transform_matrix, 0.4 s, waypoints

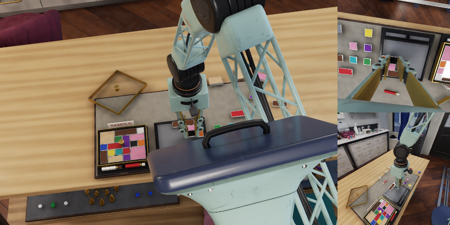R 690 257 863, 0 0 -100, 0 100 0, 25. Base. Camera -291 300 2301, 60 1 -80, -9 -99 -8
matrix: -1.000 0.002 0.001 0.690 0.002 1.000 0.000 0.257 -0.001 0.000 -1.000 0.863; gripper: 0.025
base: 0.000 0.000 0.000

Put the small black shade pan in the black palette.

matrix: -1.000 -0.003 0.000 0.694 -0.003 1.000 0.000 0.253 0.000 0.000 -1.000 0.855; gripper: 0.022
